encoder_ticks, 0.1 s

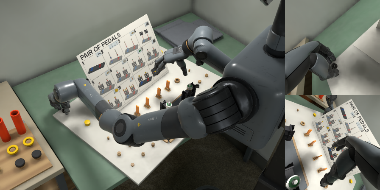R joints -3 13 -28 135 4 -87 -4, 452 -114 165, 10 -12 -99, 83 55 2, 96, tips 17 -13 122, 29 106 123, 6 107 125, -13 40 67. L joints 43 25 -30 50 37 -45 9, 743 255 29, 0 0 -100, -99 16 0, 26, tips 17 -25 124, 25 -68 125, 6 -67 124, -13 -40 67. Torso joints 719. Base. Camera -123 740 1045, 46 -54 -71, -76 -65 0
2009,2191,1731,3584,2090,1056,2001,96,17,-13,122,29,106,123,6,107,125,-13,40,67,2534,2330,1702,2617,2463,1533,2152,26,17,-25,124,25,-68,125,6,-67,124,-13,-40,67,719,0,0,2048

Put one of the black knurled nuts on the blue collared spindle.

2009,2191,1731,3583,2091,1056,2001,96,17,-13,122,29,107,124,6,106,125,-13,40,67,2535,2328,1701,2612,2463,1537,2151,26,17,-25,124,25,-69,124,6,-68,124,-13,-41,66,719,0,0,2048
